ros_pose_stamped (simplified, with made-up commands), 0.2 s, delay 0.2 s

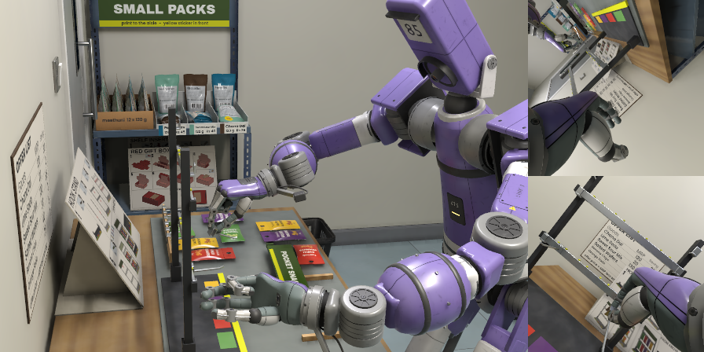R 576 -179 184, 51 -13 -85, 85 -8 52, 0, tips 15 37 124, 16 58 125, 6 45 63, -10 43 55. L 766 267 252, 99 -11 11, 10 99 11, 40, tips 15 -19 125, 24 -74 125, 7 -74 125, -10 -40 66. Base. Camera 1110 1102 757, -43 -85 -31, -89 45 2
right_pose: {position: {x: 0.5759, y: -0.1794, z: 0.1843}, orientation: {x: 0.720, y: 0.638, z: 0.153, w: 0.226}}
right_gripper: {position: 0.0000}
right_thumb: {thumb_x: 0.0147, thumb_y: 0.0370, thumb_z: 0.1241}
right_index: {index_x: 0.0163, index_y: 0.0576, index_z: 0.1251}
right_middle: {middle_x: 0.0064, middle_y: 0.0449, middle_z: 0.0627}
right_ring: {ring_x: -0.0099, ring_y: 0.0432, ring_z: 0.0553}
left_pose: {position: {x: 0.7656, y: 0.2673, z: 0.2516}, orientation: {x: 0.072, y: 0.662, z: -0.001, w: 0.746}}
left_gripper: {position: 0.0402}
left_thumb: {thumb_x: 0.0148, thumb_y: -0.0189, thumb_z: 0.1247}
left_index: {index_x: 0.0242, index_y: -0.0738, index_z: 0.1252}
left_middle: {middle_x: 0.0066, middle_y: -0.0743, middle_z: 0.1254}
left_ring: {ring_x: -0.0100, ring_y: -0.0403, ring_z: 0.0660}
base: {forward: 0.0000, left: 0.0000, turn_left: 0.000}

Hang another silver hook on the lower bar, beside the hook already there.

right_pose: {position: {x: 0.5995, y: -0.0781, z: 0.2241}, orientation: {x: 0.765, y: 0.600, z: 0.139, w: 0.189}}
right_thumb: {thumb_x: 0.0161, thumb_y: 0.0474, thumb_z: 0.1208}
right_index: {index_x: 0.0178, index_y: 0.0474, index_z: 0.1213}
right_ring: {ring_x: -0.0099, ring_y: 0.0424, ring_z: 0.0558}
left_pose: {position: {x: 0.7657, y: 0.2673, z: 0.2516}, orientation: {x: 0.072, y: 0.662, z: -0.001, w: 0.746}}
left_gripper: {position: 0.0403}
left_thumb: {thumb_x: 0.0141, thumb_y: -0.0192, thumb_z: 0.1244}
left_middle: {middle_x: 0.0067, middle_y: -0.0745, middle_z: 0.1254}
left_ring: {ring_x: -0.0100, ring_y: -0.0403, ring_z: 0.0661}
base: {forward: -0.0001, left: -0.0001, turn_left: 0.000}
